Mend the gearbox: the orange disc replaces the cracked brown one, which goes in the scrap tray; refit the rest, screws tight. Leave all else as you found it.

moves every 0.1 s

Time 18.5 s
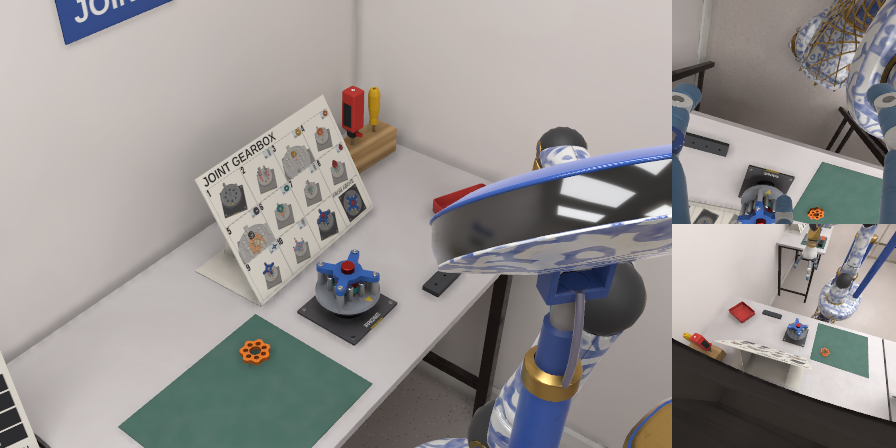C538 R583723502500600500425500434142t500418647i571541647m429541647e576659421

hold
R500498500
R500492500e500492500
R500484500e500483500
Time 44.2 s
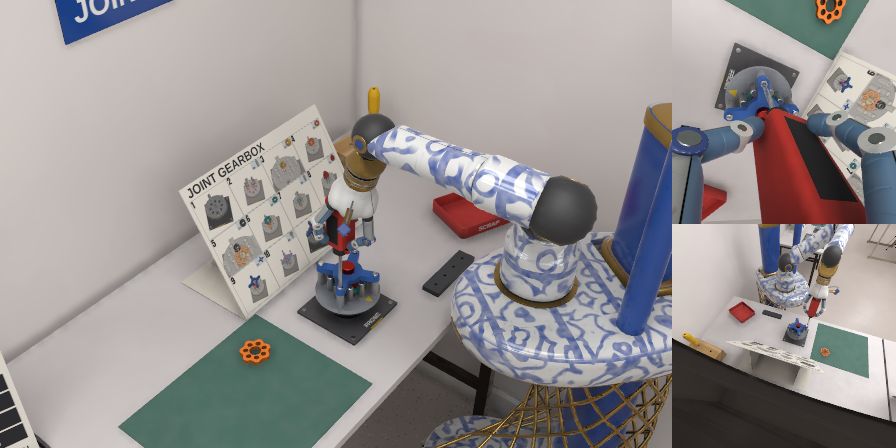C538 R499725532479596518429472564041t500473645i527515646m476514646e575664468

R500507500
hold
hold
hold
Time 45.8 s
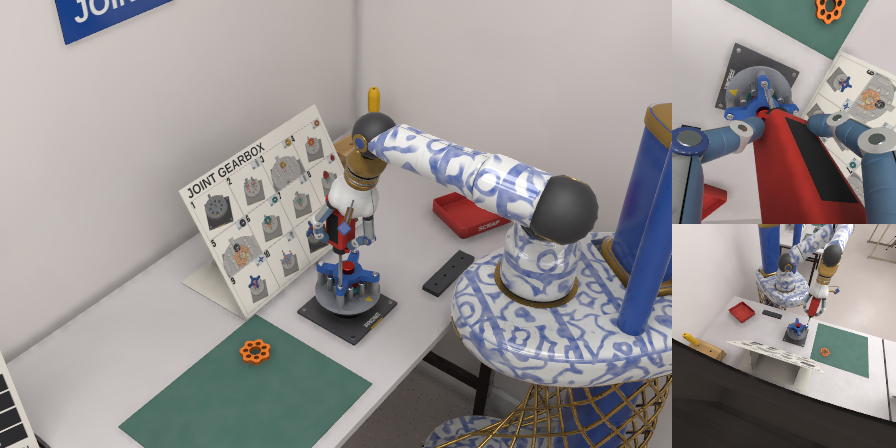C538 R499725532479596518429472564041t500474645i526515646m475514646e575663468

hold
hold
hold
hold
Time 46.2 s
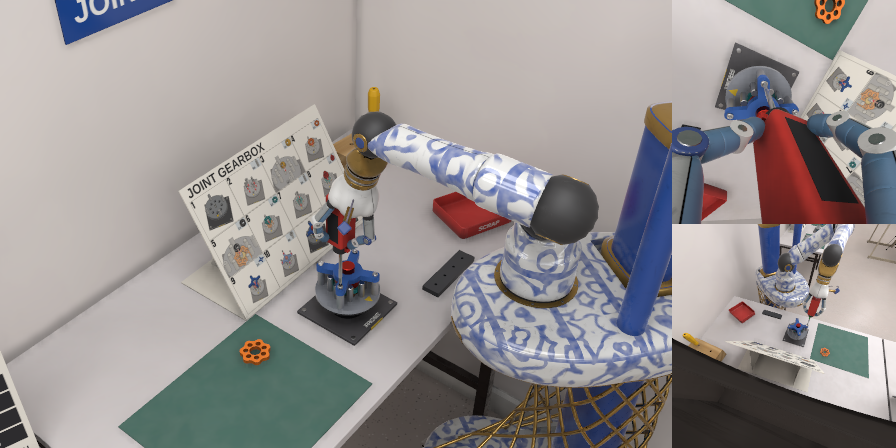C538 R499725532479596518429472564041t500474645i526516646m476514646e575663468

hold
hold
hold
R500500500
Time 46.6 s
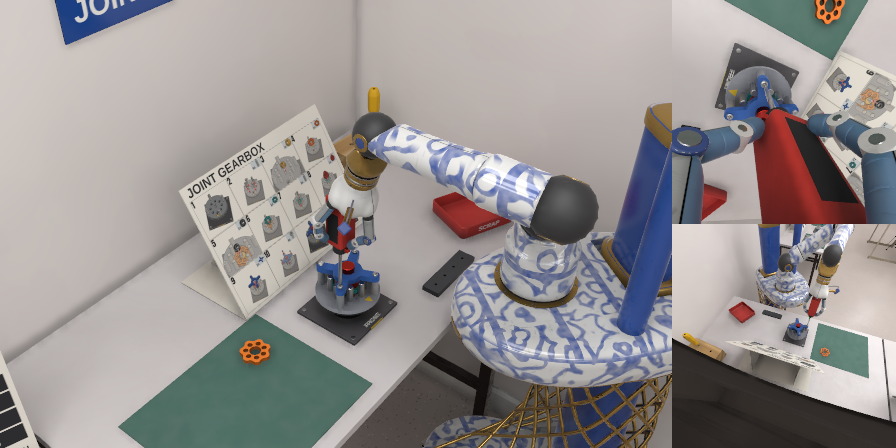C538 R499725532479596518429472564041t500474645i527515646m476514646e576663468

R501494501
R508492506
R519491511
R530495517e514496500
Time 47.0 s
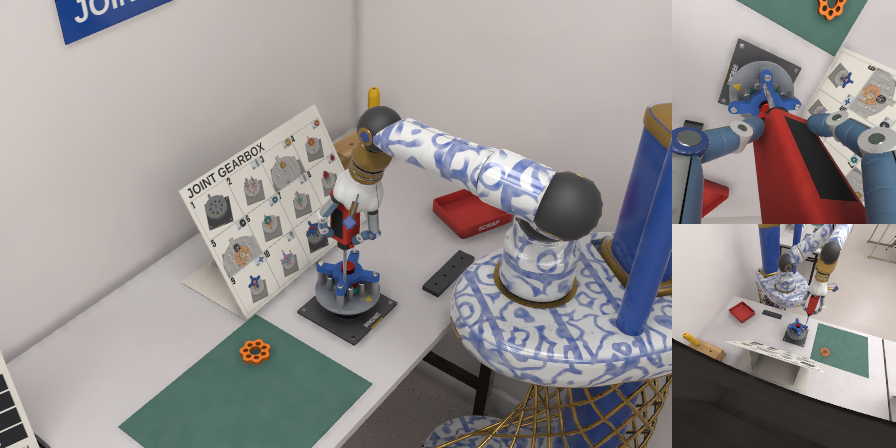C538 R503722534479596518429472564041t500473645i527515646m476514646e578662469

R536498520
R532501517
R524502513
R512502507
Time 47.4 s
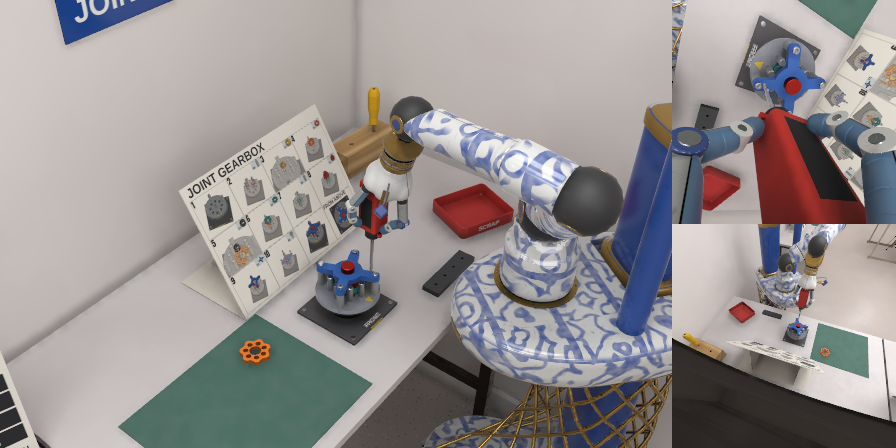C538 R515723541478596518429472564041t500473645i527515646m476514646e584660469

hold
hold
hold
R501501500501500499500
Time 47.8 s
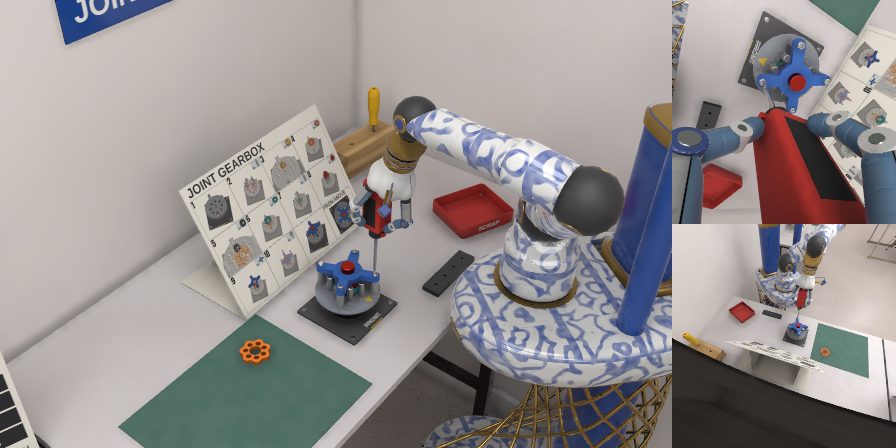C538 R516723541479596518429472564041t500473645i527515646m476514646e584660469

R501503501
R501506501
R501507500
R501507500
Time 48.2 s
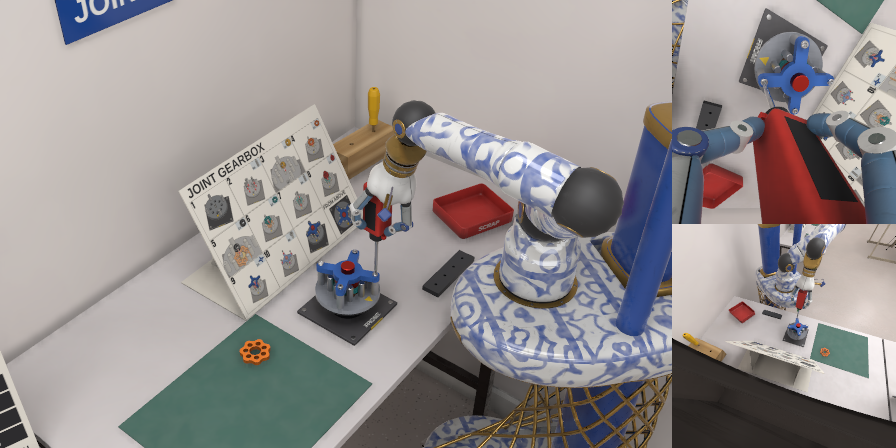C538 R517725541480596519428472564041t500474645i527515646m476514646e584661469

R500508500
hold
hold
hold
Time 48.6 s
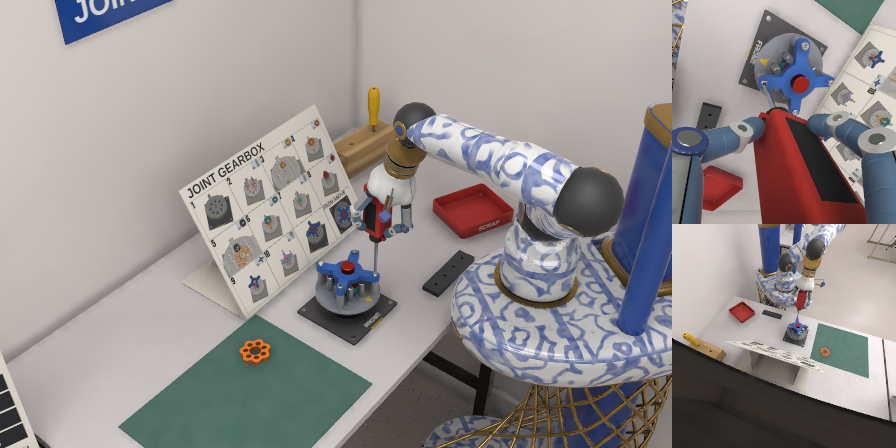C538 R517726541479596518429472564041t500474645i527516646m476514646e584660469

hold
hold
R500505500
hold
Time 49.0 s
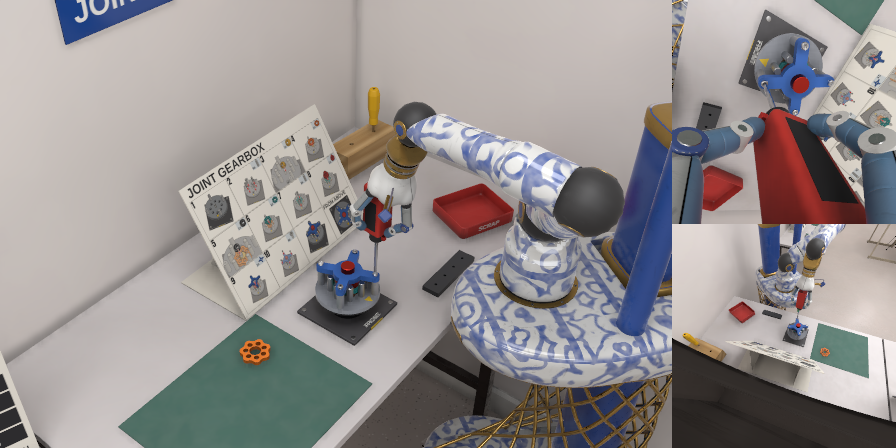C538 R517726541479596518429472564041t500474645i527516646m476514646e584660469

hold
R500505501
hold
R500505501
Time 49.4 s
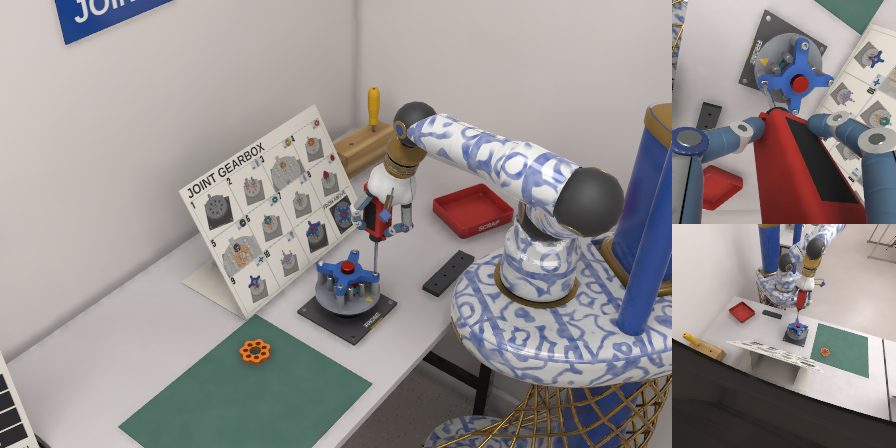C538 R517725541479596518429472564041t500474645i527516646m476514646e584660469

hold
R500505500
hold
hold
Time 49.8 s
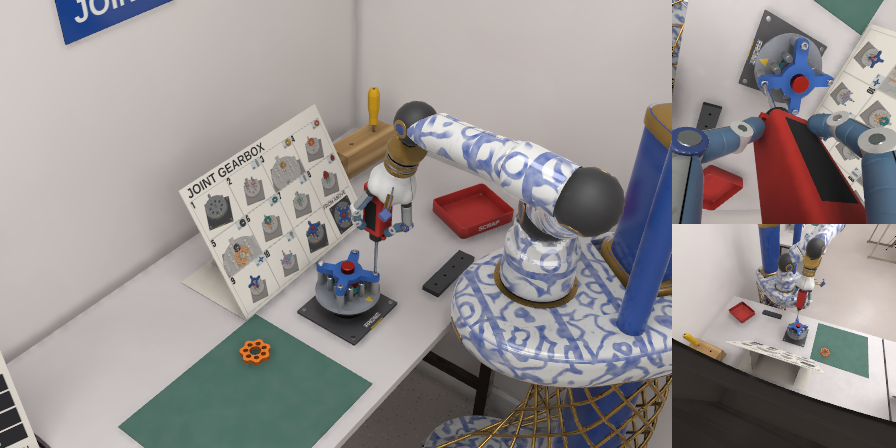C538 R517725541479596518429472564041t500474645i527516646m476514646e584660469

hold
hold
hold
hold
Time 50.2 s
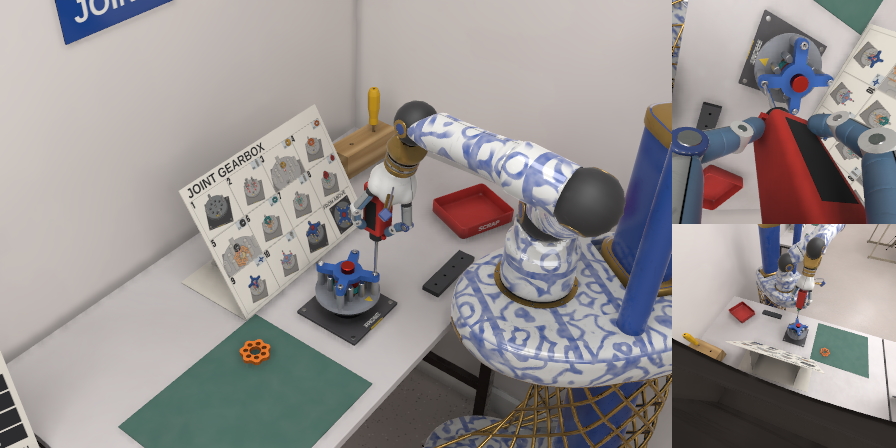C538 R517725541479596519429472564041t500474645i527516646m476514646e584660469

hold
hold
hold
hold
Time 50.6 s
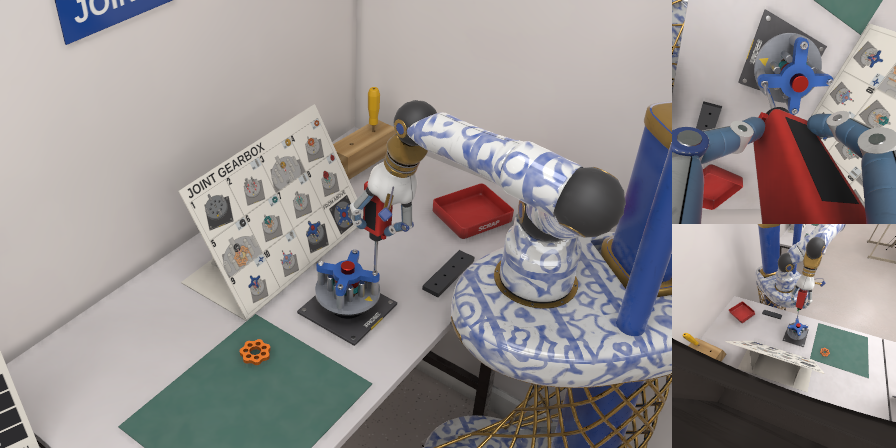C538 R517725541479596519429472564041t500474645i527516646m476514646e584660469

hold
hold
hold
hold
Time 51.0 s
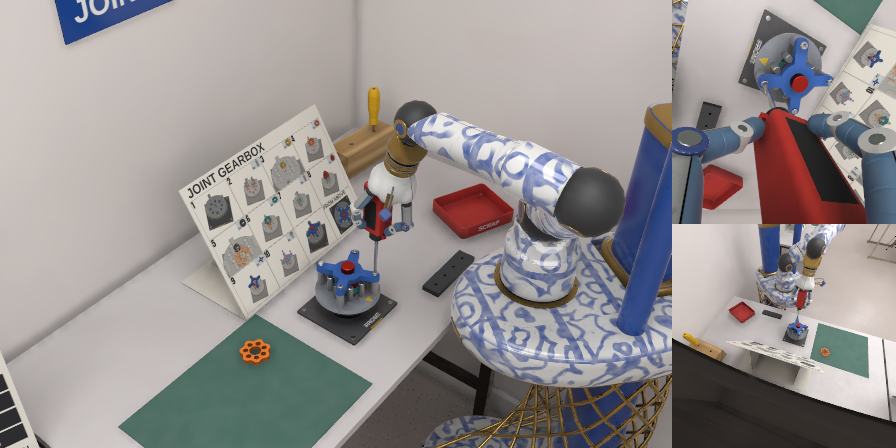C538 R517725541479596519429472564041t500474645i527516646m476514646e584660469

hold
hold
hold
hold
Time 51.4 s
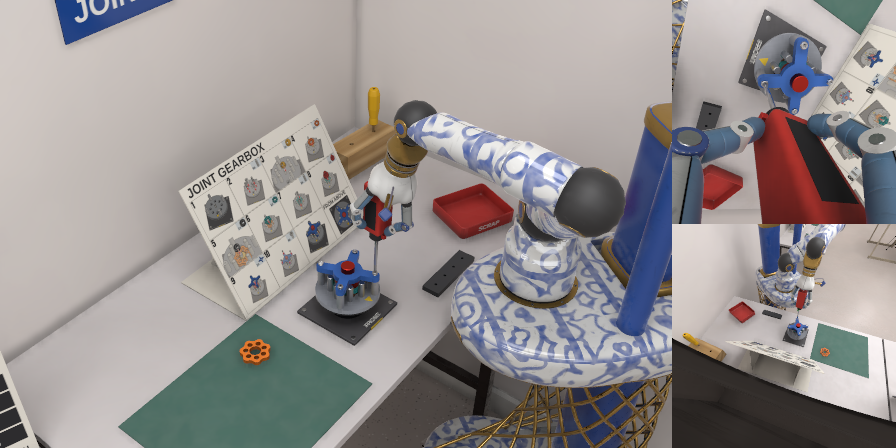C538 R517725541479596519429472564041t500474645i527516646m476514646e584660469

hold
hold
hold
hold
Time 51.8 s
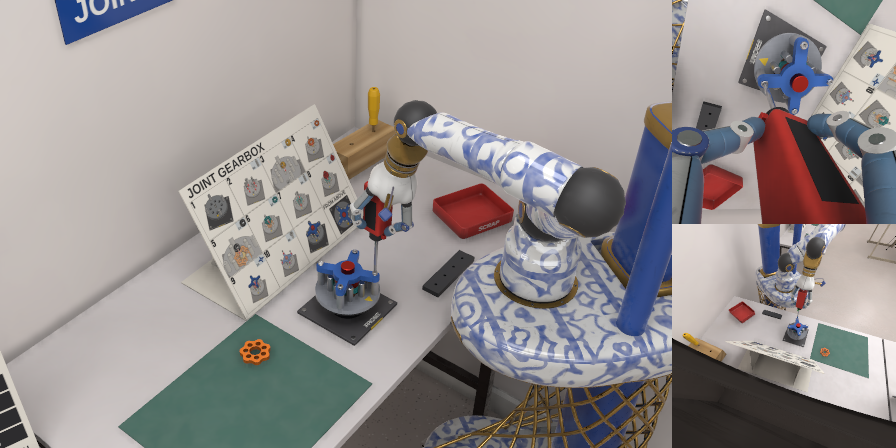C538 R517725541479596519429472564041t500474645i527516646m476514646e584660469

hold
hold
R500500501
R499494502
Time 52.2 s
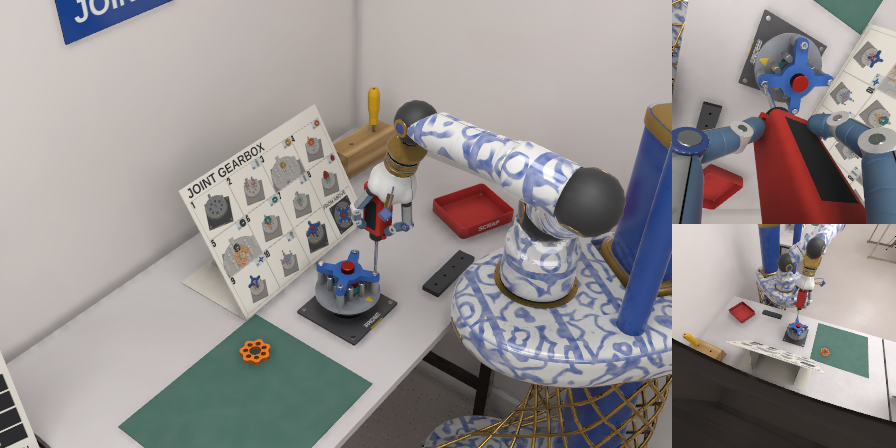C538 R517725541479596518429472564041t500474645i527515646m476514646e584660469

R495491509
R490491518
R484496529
R479499536
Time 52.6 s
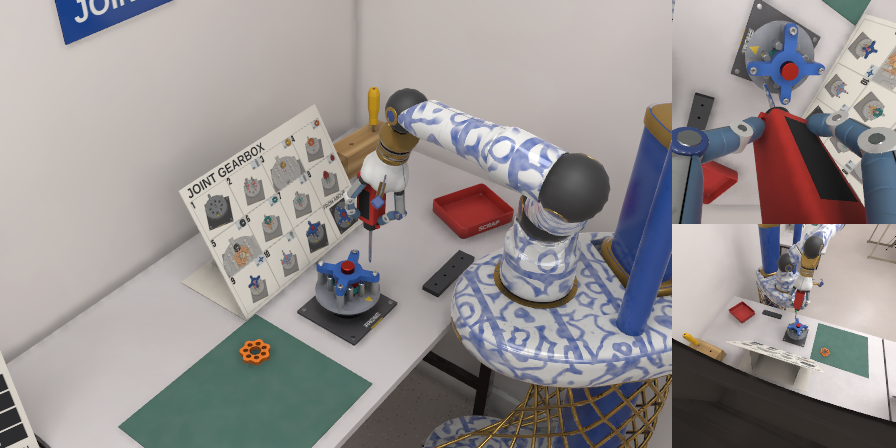C538 R513722548480596519428473564041t500474645i527515646m476514646e578656474

R482501532
R487502524500501501500
R494501512
hold
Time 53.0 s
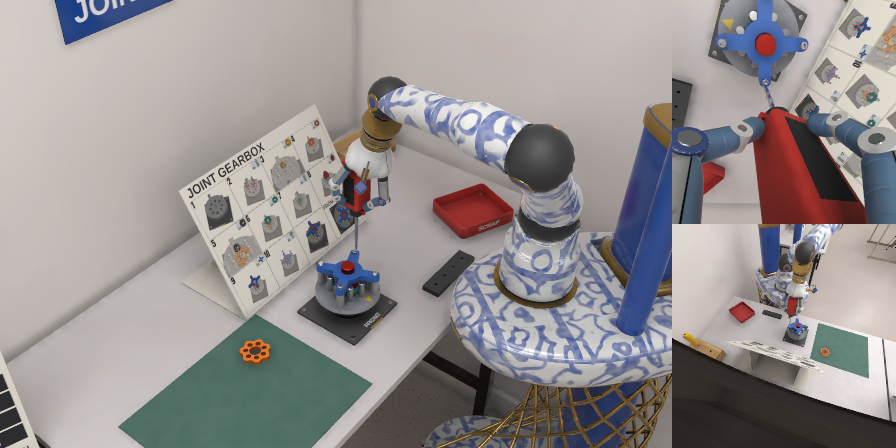C538 R507723559480596518429473565041t500474645i527515646m476514646e569651483

hold
hold
R500504500
R500508500e496502499
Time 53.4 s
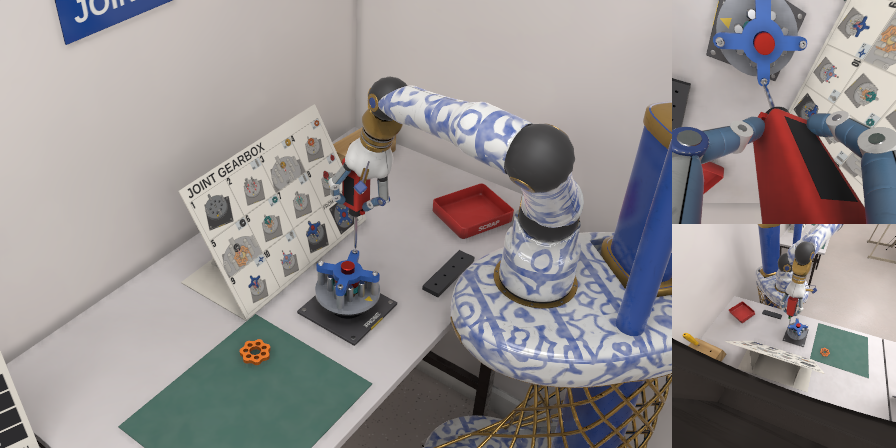C538 R507724559479596519429472565041t500474645i527515646m476514646e569651483

R500510500e496502499
R500509500e497501500
R501507500e499501501
Re499501500
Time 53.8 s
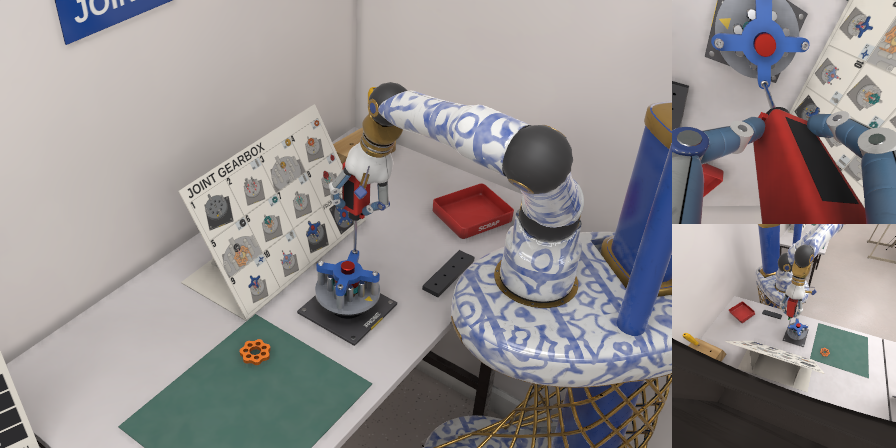C538 R507726559479596519429472565041t500474645i526516646m475514646e568652482

hold
hold
hold
hold
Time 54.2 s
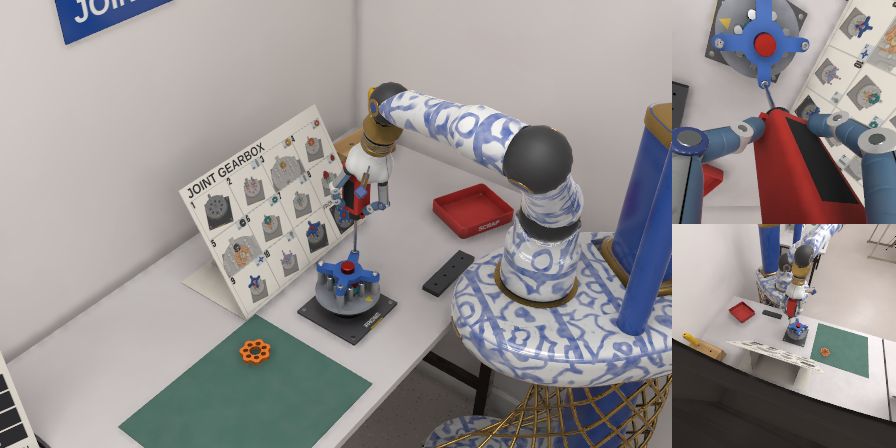C538 R507726559479596519429472565041t500474645i526516646m476514646e568652482

R499506500
hold
R500506500
hold
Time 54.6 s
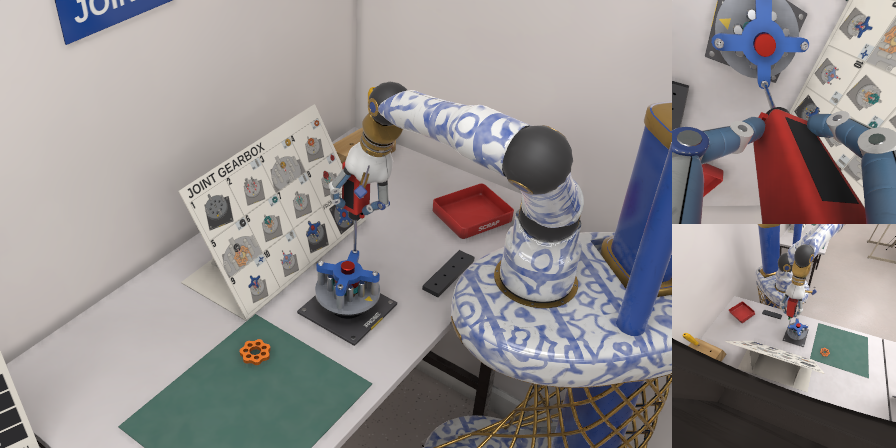C538 R507726558479596519429472565041t500474645i526516646m475514646e568652482

R500506501
hold
R499506500
R500506500
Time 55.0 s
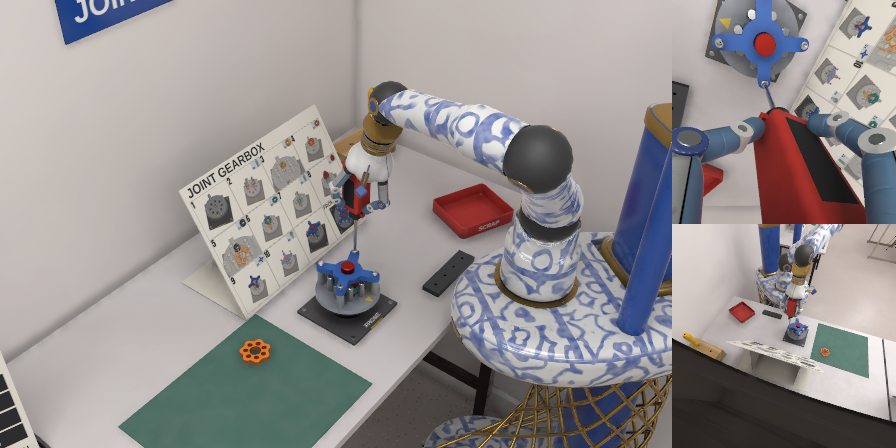C538 R507725559479596518429472565041t500474645i526516646m475514646e568652482

hold
hold
hold
hold
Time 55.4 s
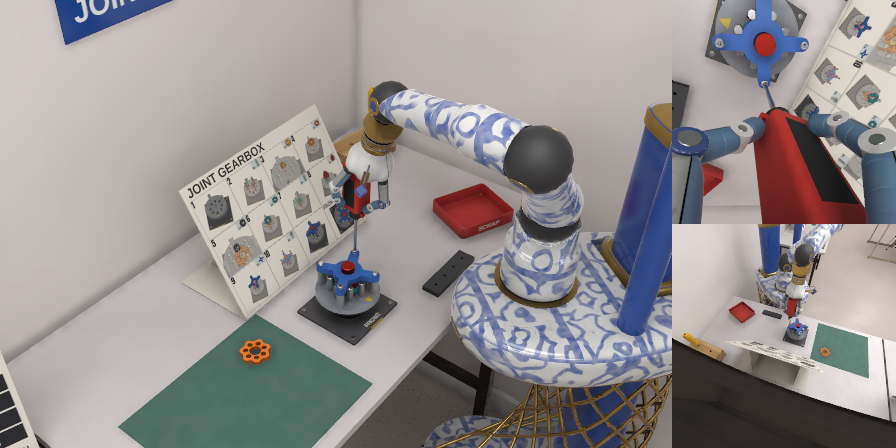C538 R507725559479596519429472565041t500474645i526516646m476514646e568652482

hold
hold
hold
hold
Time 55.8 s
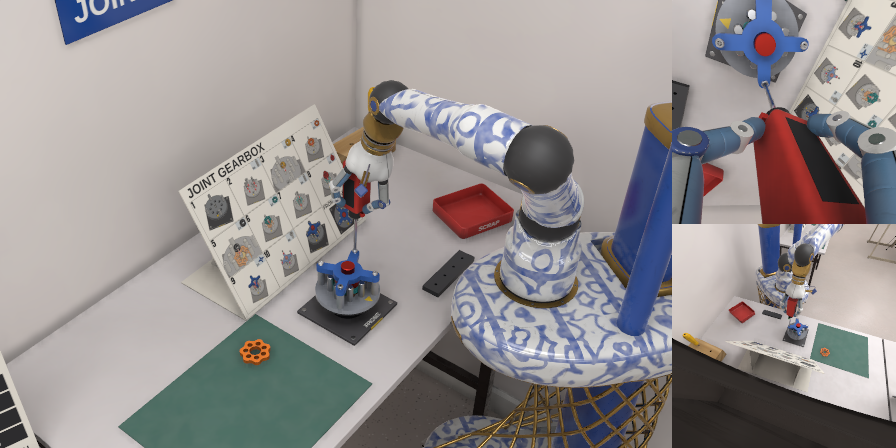C538 R507725559479596519429472565041t500474645i527515646m476514646e568652482

hold
hold
hold
hold
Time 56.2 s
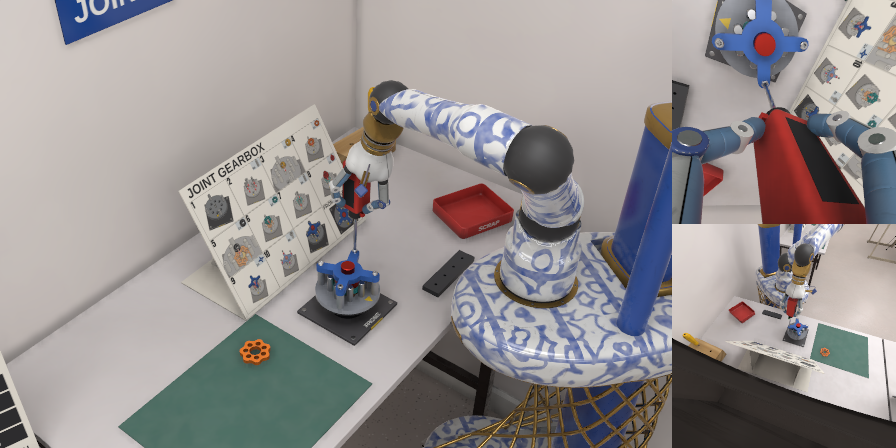C538 R507725559479596519429472565041t500474645i527515646m476514646e568652482

hold
hold
hold
hold
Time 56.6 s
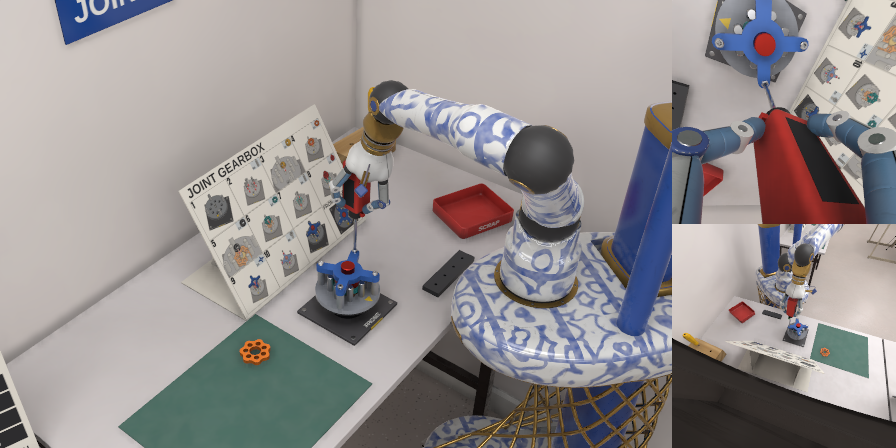C538 R507725559479596519429472565041t500474645i527515646m476514646e568652482

hold
hold
R499500500
R500494502
